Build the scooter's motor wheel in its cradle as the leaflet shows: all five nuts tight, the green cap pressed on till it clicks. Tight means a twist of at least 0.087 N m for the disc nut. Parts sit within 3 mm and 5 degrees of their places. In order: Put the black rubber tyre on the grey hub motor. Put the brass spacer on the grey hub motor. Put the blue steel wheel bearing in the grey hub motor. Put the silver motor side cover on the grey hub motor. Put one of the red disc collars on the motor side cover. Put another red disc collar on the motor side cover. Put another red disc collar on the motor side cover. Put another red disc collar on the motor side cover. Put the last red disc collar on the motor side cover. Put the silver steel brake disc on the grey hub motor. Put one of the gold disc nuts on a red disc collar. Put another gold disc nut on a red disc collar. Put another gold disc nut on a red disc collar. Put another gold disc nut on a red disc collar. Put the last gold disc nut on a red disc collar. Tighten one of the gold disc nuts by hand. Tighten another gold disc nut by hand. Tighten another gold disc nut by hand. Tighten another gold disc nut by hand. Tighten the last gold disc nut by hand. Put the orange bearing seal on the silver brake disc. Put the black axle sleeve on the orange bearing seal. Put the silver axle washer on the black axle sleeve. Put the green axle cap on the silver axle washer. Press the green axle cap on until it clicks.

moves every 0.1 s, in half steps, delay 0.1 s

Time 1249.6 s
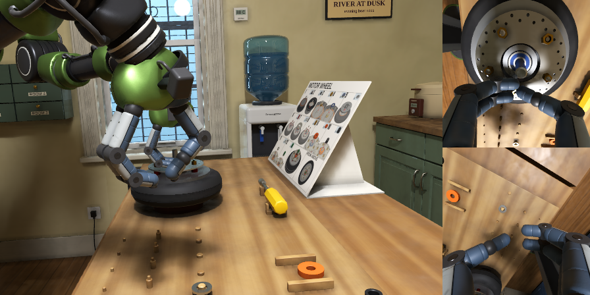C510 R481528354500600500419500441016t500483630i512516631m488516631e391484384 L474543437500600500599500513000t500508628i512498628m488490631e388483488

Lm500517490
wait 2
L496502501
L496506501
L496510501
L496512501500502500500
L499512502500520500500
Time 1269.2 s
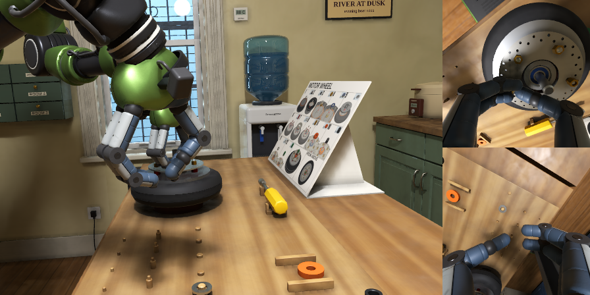C510 R481528354500600500419500441016t500483630i512516631m488516631e391484384 L473543436500600500553500585000t500507628i512500627m488489631e398480478

hold
L498504500t500487491i500506496m500517489
L498506500
L498510500
L498512500500504500500t500486491m500518488
L498514500500524500500
L499512502500548500500
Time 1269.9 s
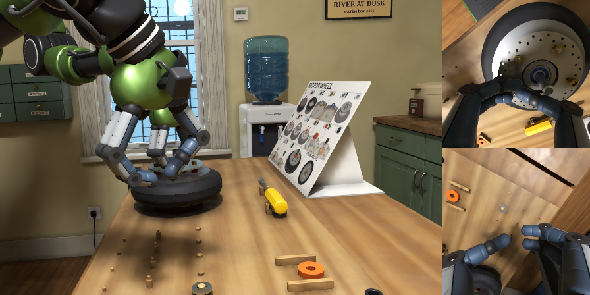C510 R481528354500600500419500441016t500483630i512516631m488516631e391484384 L473543437500600499555500583000t500507627i512500627m488489631e398480478

L499512502500566500500
L499512502502574500500t500485489m500517491
L500512502502578500500
L500510502502578500500
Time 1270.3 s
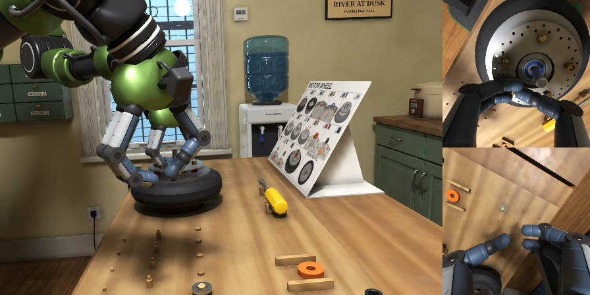C510 R481528354500600500419500441016t500483630i512516631m488516631e391484383 L473543437500600500582500557000t500506627i512500627m488488631e393482483

L500510500500580500500
L500510500500576500500
L500508498500556500500
hold
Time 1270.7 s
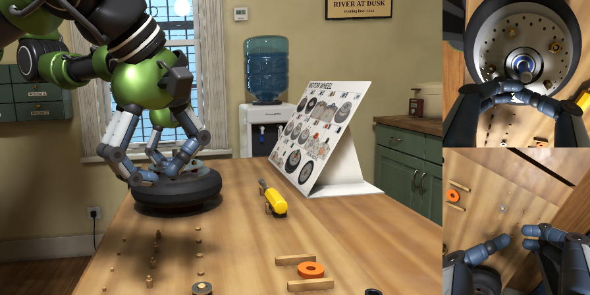C510 R481528354500600500419500441016t500483630i512516631m488516631e391484383 L474544438500600499598501520000t500506626i512500626m488488631e389483487

hold
hold
hold
hold
L497504495t500493496i500503498m500509496
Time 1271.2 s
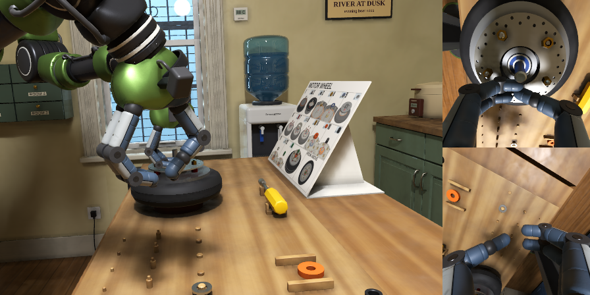C510 R481528354500600500419500441016t500483630i512516631m488516631e391484384 L474544438500600499599500515000t500506626i512500627m488489631e388483488

L497502495t500500499i500501500m500501500
L497500495t500502500i500499500m500499500
L497496495t500503500i500497500m500497500
Lt500503500i500496500m500495500
L499494496t500506501i500490501m500494500
Lt500508503i500489503m500498500
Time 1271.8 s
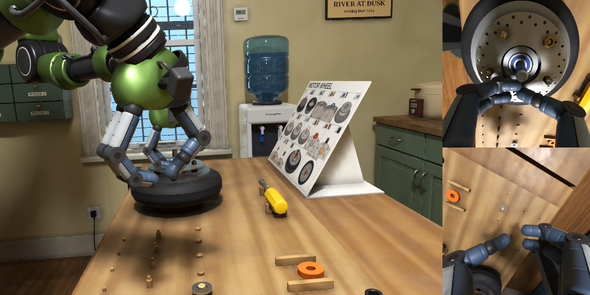C510 R481528354500600500419500441016t500483630i512516631m488516631e391484383 L474543437500600499599500515001t500509626i512497627m488485631e388483488

Lt500508503i500491503m500501500
Lt500503502
Li500497501
Li500498501
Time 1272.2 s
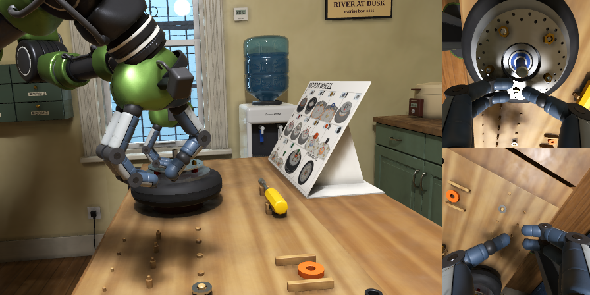C510 R481528353500600500419500441016t500483630i512516631m488516631e391484383 L474543437500600500599500515014t500517629i512487630m488485631e388483487

hold
R498498507500492500500 Lt500501501i500498501m500499500
R498498517500476500500 Lt500501500
R498498525500462500500 Li500499500
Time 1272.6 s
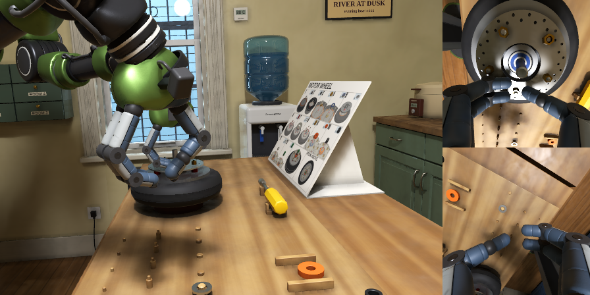C510 R481528354500600500422500437016t500483630i512516631m488516631e392484383 L474543437500600500599500515015t500517630i512484631m488484631e388483488

R498498532500452500500
R498498532500450500500 L497488503
R498498533502450500500 L497468505500498500500
R498498533502450500500 L496448524500492500500
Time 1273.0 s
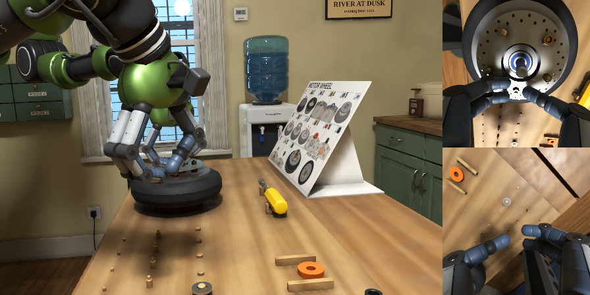C510 R481528359500600500442500419016t500483630i512516631m488516631e394484383 L474541437500600500599500515016t500517629i512484631m488484631e388483488

R496498534500450500500 L492440560500480500500
R496498534500448500500 L490446598500470500500
R496498532500450500500 L486458625500464500500
R496496534500450500500 L485468638502462500500
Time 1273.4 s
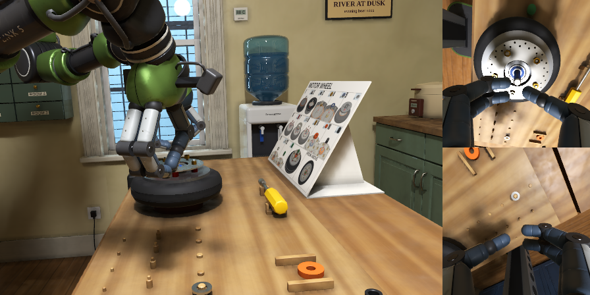C510 R481528364500600500467500406016t500483630i512516631m488516631e396484382 L473533449500600499596500528016t500517629i512484631m488484631e384484492

R498498533500450500500 L484476642502462500500
R498498533500450498500 L484482642502460500500
R498498532499450496500 L484488642502460501500
R495498530496452491500 L484490642502460501500
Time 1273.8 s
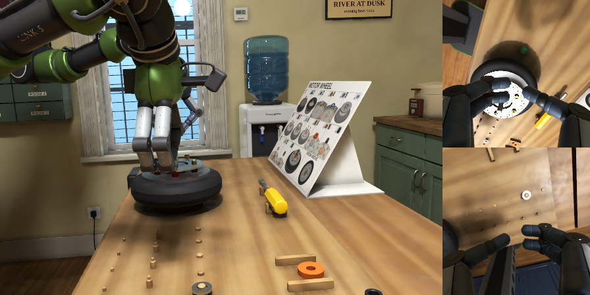C510 R481528369501600499495499400016t500483630i512516631m488516631e399483382 L471529472500600499587500548016t500517629i512484631m488484631e376484497

R495498528494454483500 L484492642502460500500
R495500528490458478500 L482494643502460500500
R495498528490458476500 L483494645502460500500
R495498528490458476500 L483496645502462500500
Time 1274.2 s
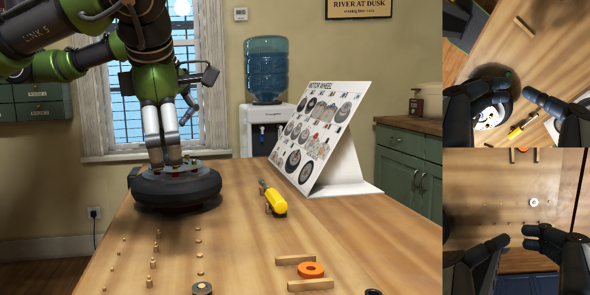C510 R481527374512599496519494402016t500483630i512516631m488516631e395484383 L469528495500600499575501567016t500517629i512484631m488484631e371484497

R495498528488456476500 L487496644502462500500
R495500528488456478500 L487498644502462500500
R495500528486456479500 L487498644502460500500
R495500528487456481500 L486498640502460500500
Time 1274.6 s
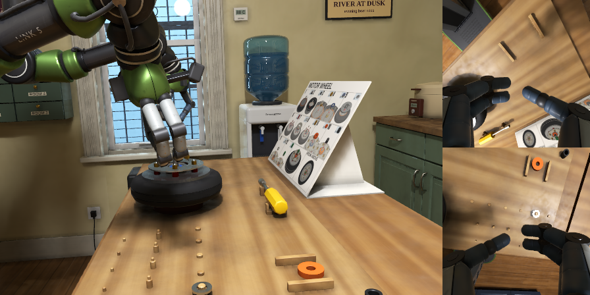C510 R480527378526596494541483411016t500483630i512516631m488516631e390484385 L466528519500600499558501581016t500517629i512484631m488484631e371484495

R495500528485456481500 L487498635502462501500
R495500528485456483500 L489500610502470501500
R495500530485454483500 L493500570
R495500530486454485500 L496500532502492500500
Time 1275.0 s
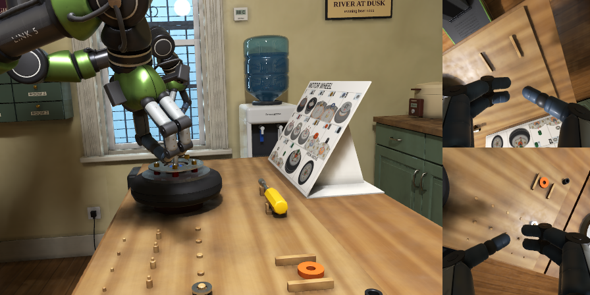C510 R480528383537593494560471425016t500483630i512516631m488516631e386484386 L465528537500600499543501590016t500517629i512484631m488484631e376484496

R495500530486454485500
R495500528484454485500
R495500528484454487500
R495500530482454488500
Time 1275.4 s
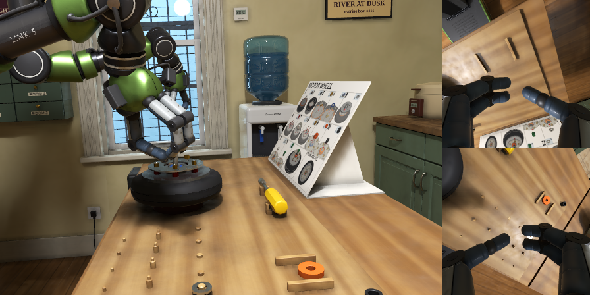C510 R480528388546589497574460446016t500483630i512516631m488516631e382484386 L465528539500600500542500591016t500517629i512484631m488484631e376484496

R498500532483454490500
R497500530483454490500
R497500530483454492500
R495500530482452492500
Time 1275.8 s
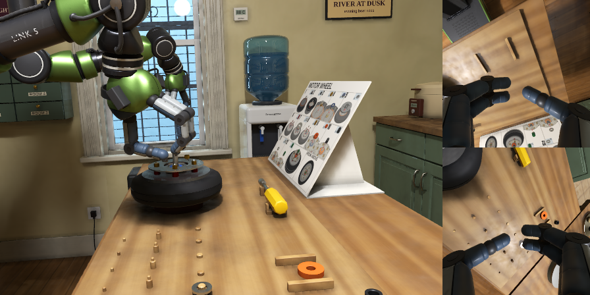C510 R480528393551586501583452471016t500483630i512516631m488516631e381484386 L465528539500600500542500591016t500517629i512484631m488484631e376484496

R496500532482452492500
R496500532482452494500
R498500532482454494500
R498500532481454497500
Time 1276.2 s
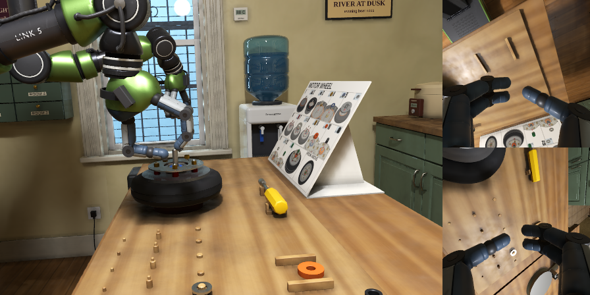C510 R480528399553585507585447499016t500483630i512516631m488516631e380484385 L465528539500600500542500591016t500517629i512484631m488484631e376484496

R497500530481454497500
R497500530481454497500
R497500530481454499500
R498500532481454499500
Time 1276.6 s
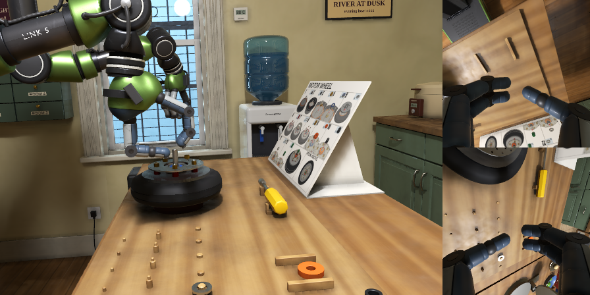C510 R480528404552585511580447527016t500483630i512516631m488516631e381484385 L465528539500600500542500591016t500517629i512484631m488484631e376484496

R498500532482452501500
R498500532482452501500
R497498530480454501500
R499498529480454503500
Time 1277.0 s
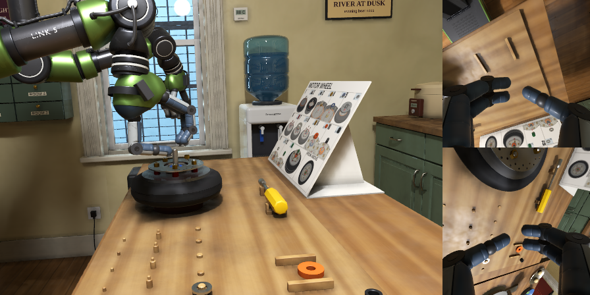C510 R480528409548586515570452553016t500483630i512516631m488516631e383484385 L465528539500600500542500591016t500517629i512484631m488484631e376484496

R499500529480454503500
R498500525483462504500
hold
hold
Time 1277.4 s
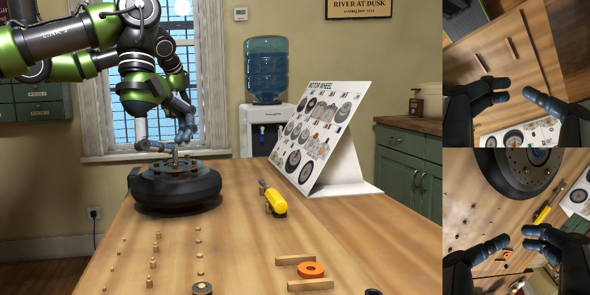C510 R480528413543589516557459571016t500483630i512516631m488516631e386484386 L465528539500600500542500591016t500517629i512484631m488484631e376484496

hold
R498500500500498500500
hold
hold
R500498498
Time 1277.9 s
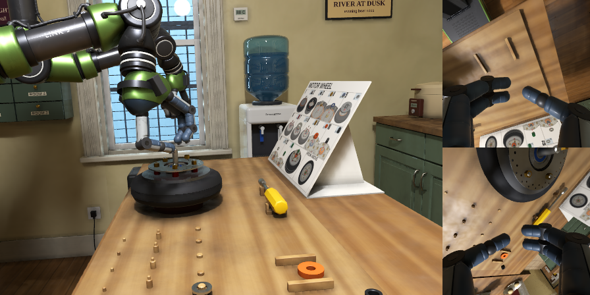C510 R480528414542589517556460572016t500483630i512516631m488516631e386484386 L465528539500600500542500591016t500517629i512484631m488484631e376484496

hold
L500498498
L499498496
hold
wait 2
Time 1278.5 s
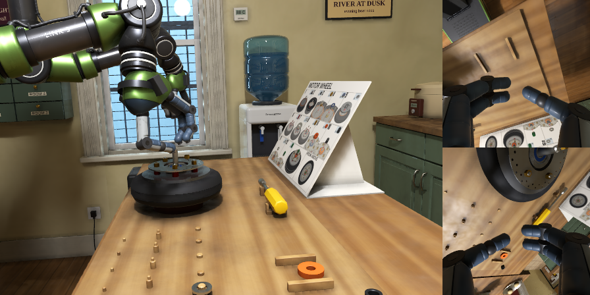C510 R480528413542589517556460572016t500483630i512516631m488516631e386484386 L465528538500600500542500591016t500517629i512484631m488484631e376484496

R498500509494486501500
R499500519489472505500
R499500527483460506500
R499500529480456509500
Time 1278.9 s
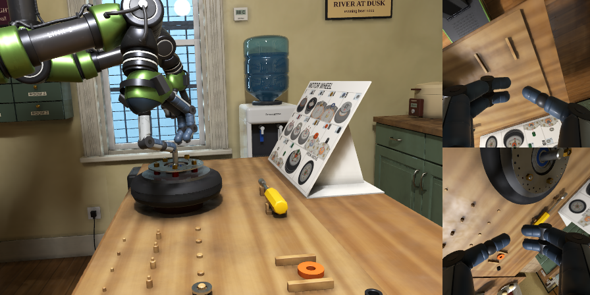C510 R480528416539591517548465580016t500483630i512516631m488516631e388484387 L465528538500600500542500591016t500517629i512484631m488484631e376484496

R499500529480454509500
R499500529480454511500
R499500529481456513500
R499500529481456513500
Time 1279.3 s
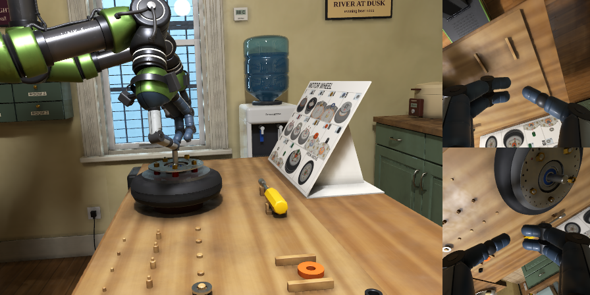C510 R480529421529595515527477593016t500483630i512516631m488516631e393484389 L465528538500600500542500591016t500517629i512484631m488484631e376484496

R499500527481456515500
R499500527480456518500
R501500527480458519500
R501500527481458521500
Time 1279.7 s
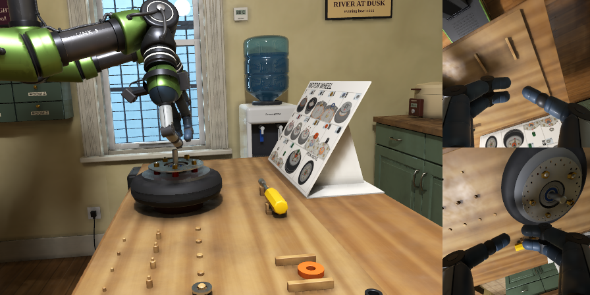C510 R480529425516598510504489599016t500483630i512516631m488516631e398483393 L465528538500600500542500591016t500517629i512484631m488484631e376484496

R501500527481458521500
R501500527483458521500
R499500527485456516500
R499502527490454511500
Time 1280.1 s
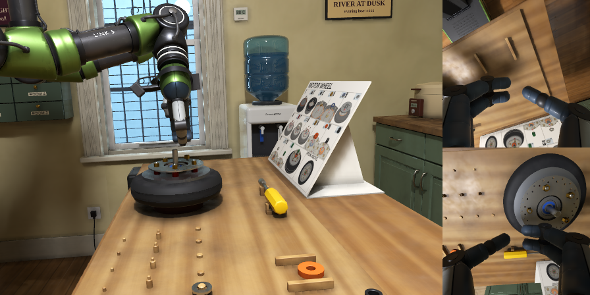C510 R480529430503600502481499598016t500483630i512516631m488516631e403482397 L465528538500600500542500591016t500517629i512484631m488484631e376484496

R497502530495452505500
R497502530499450502500
R497502530500450500500
R497502528500450500500
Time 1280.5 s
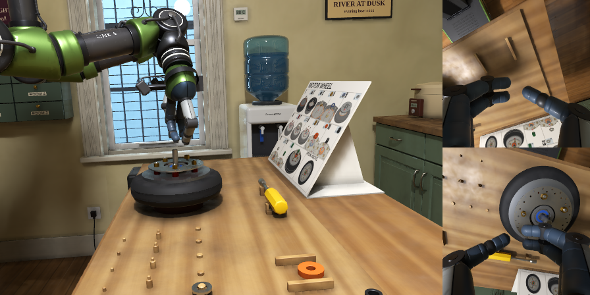C510 R480530434500600500455500589016t500483630i512516631m488516631e403482398 L465528538500600500542500591016t500517629i512484631m488484631e376484496

R497504530500450500500
R497504530500450500500
R497504530502450500500
R497504530502450500500
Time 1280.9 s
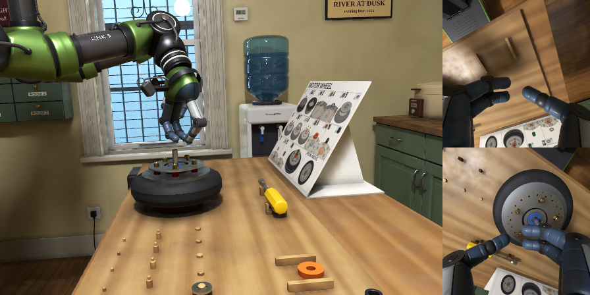C510 R479531440499600499432500573016t500483630i512516631m488516631e401482398 L465528538500600500542500591016t500517629i512484631m488484631e376484496

R497504530502450500500
R497504528502448500500
R497504528501448498500
R497506528500448498500
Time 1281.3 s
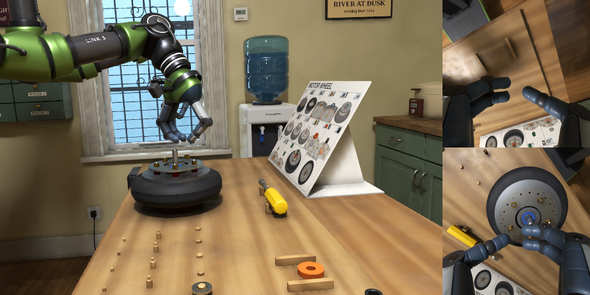C510 R479532444499600500414500551016t500483630i512516631m488516631e399483397 L465528538500600500542500591016t500517629i512484631m488484631e376484496

R497506530500450498500
R499508529500450500500
R499510529502450500500
R497510528502450500500
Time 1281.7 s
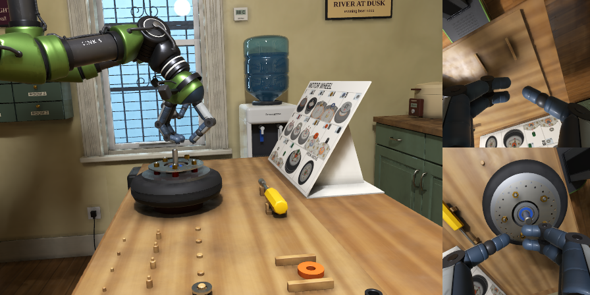C510 R479533449500600499403500524016t500483630i512516631m488516631e398483396 L465528538500600500542500591016t500517629i512484631m488484631e376484496

R496512526502450500500
R496514524502450500500
R497518521502450500500
R498520515502454500500
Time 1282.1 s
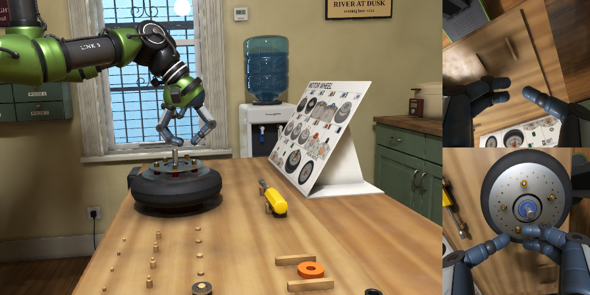C510 R479535454500600500400500496016t500483630i512516631m488516631e397483395 L465528538500600500542500591016t500517629i512484631m488484631e376484496

R501514510502466500500
hold
hold
R498500499
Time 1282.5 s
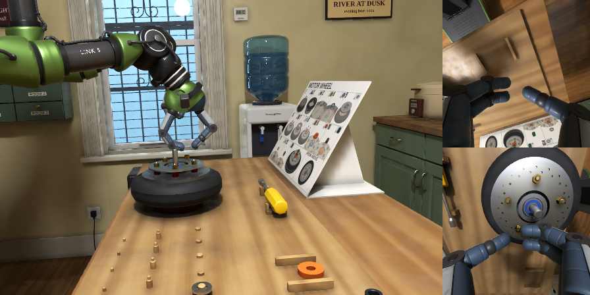C510 R479537455500600500402500481016t500483630i512516631m488516631e397483395 L465528538500600500542500591016t500517629i512484631m488484631e376484496

hold
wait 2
R498508499
R497516497t500503499i500498499m500498499
R497522497498500499500t500502500i500498500m500498500
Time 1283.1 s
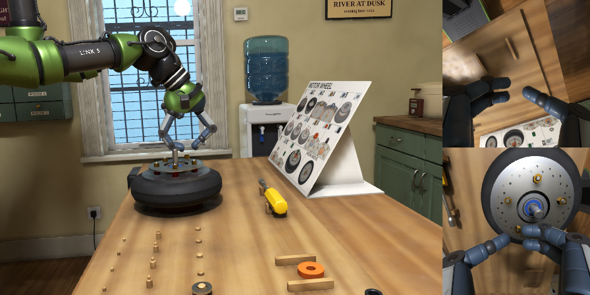C510 R479539455500600500402500481015t500483629i512515630m488515631e397483395 L465528538500600500542500591016t500517629i512484631m488484631e376484496

R497522497t500503499i500498499m500498499
R498518499t500501500i500499500m500499500
R500516500500500500500
Rt500499500
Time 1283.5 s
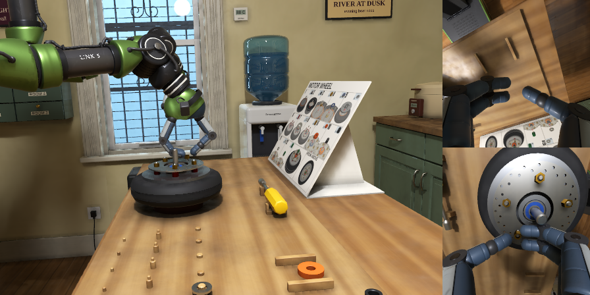C510 R479542455500600499402500481011t500486629i512514630m488514630e397483395 L465528538500600500542500591016t500517629i512484631m488484631e376484496

R500506498
hold
hold
hold
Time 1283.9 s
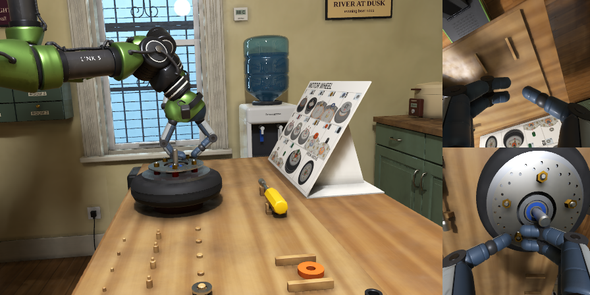C510 R479543455500600499402500481012t500485629i512514630m488514630e397483395 L465528538500600500542500591016t500517629i512484631m488484631e376484496

R498500499t500504500i500496500m500496500
Rm500495500
R498502499t500504500i500495500m500495500
R498502499t500504500i500495500m500495500
R498504499t500504500i500495500m500495500
